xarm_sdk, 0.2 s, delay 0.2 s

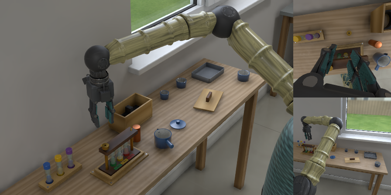R 776 56 189, 1 -1 -100, -51 -86 0, 40. Camera 11 980 1001, 45 -72 -52, -85 -53 -1
arm.set_servo_cartesian([776.1, 55.5, 188.9, 180.0, -0.6, -30.9])
arm.set_gripper_position(302)

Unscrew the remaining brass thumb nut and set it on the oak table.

arm.set_servo_cartesian([724.9, 113.3, 179.9, 180.2, -0.2, -72.6])
arm.set_gripper_position(325)
